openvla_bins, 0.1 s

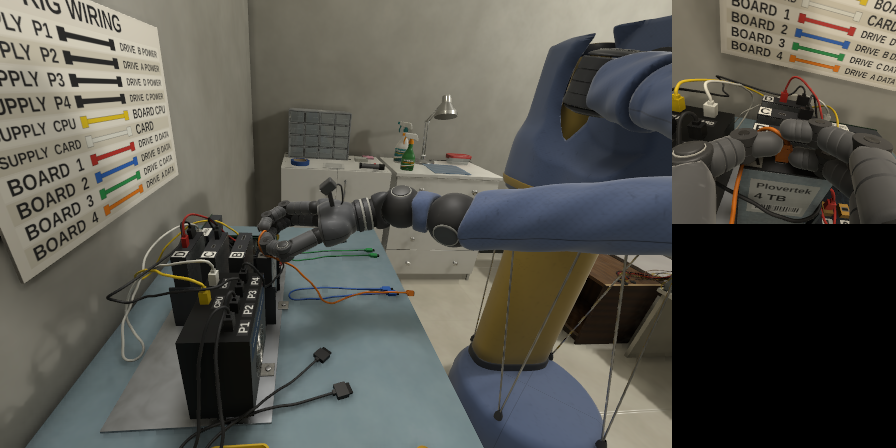R -138 21 553, -98 20 3, -8 -54 83, 1, tips 0 -13 157, 15 5 158, -15 15 160. Base. Camera 1231, 7 -91 -41

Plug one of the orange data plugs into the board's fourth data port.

128 129 128 128 128 128 0 128 128 128 128 128 128 128 128 128 128 128 128
